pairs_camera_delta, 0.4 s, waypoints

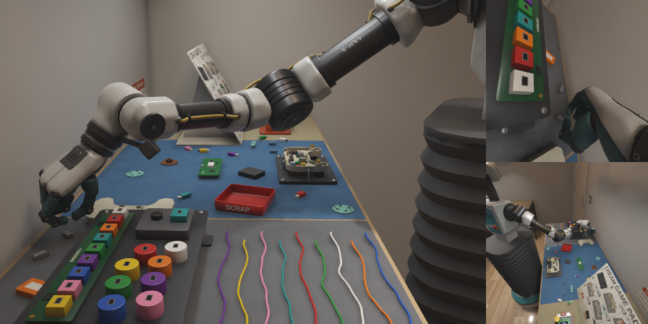R -300 105 792, -21 86 47, -66 23 -71, 0, tips 18 35 105, 19 58 106, 7 43 73, -10 40 65, -21 39 59. Base. Camera 372, 0 -95 -31

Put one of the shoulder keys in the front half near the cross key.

position x=-1 y=+1 z=+0 rotation rx=+0.2 ry=-0.1 rz=+0.2 grip=+6 thumb thumb_x=+0 thumb_y=-4 thumb_z=+2 index index_x=+0 index_y=+4 index_z=+2 middle middle_x=+0 middle_y=+0 middle_z=+1 ring ring_x=+0 ring_y=+0 ring_z=+1 little little_x=+0 little_y=+0 little_z=+1 | base forward=+0 left=+0 turn_left=+0.0
